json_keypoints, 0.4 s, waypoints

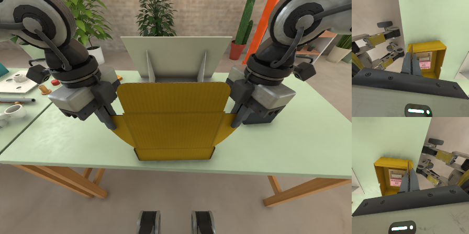R 327 -146 178, -4 8 -100, -93 -37 0, 2. L 322 157 177, -3 -8 -100, 94 -34 0, 2. Base. Head 0 48. Camera 117 0 426, 67 0 -74, 0 -100 0
{"right": {"points": [331.9, -155.9, 297.1, 337.5, -141.8, 177.6, 317.0, -150.0, 177.7]}, "left": {"points": [325.7, 167.0, 296.4, 332.1, 153.2, 176.8, 311.3, 160.7, 176.9]}, "base": [0.0, 0.0, 0.000], "head": [0.001, 0.837]}

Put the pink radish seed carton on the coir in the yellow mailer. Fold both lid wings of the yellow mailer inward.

{"right": {"points": [362.9, -131.8, 292.7, 359.1, -117.6, 173.1, 348.5, -134.6, 173.1]}, "left": {"points": [357.8, 143.8, 291.9, 354.8, 129.5, 172.3, 343.5, 146.2, 172.3]}, "base": [0.2, 0.2, 0.000], "head": [0.000, 0.837]}
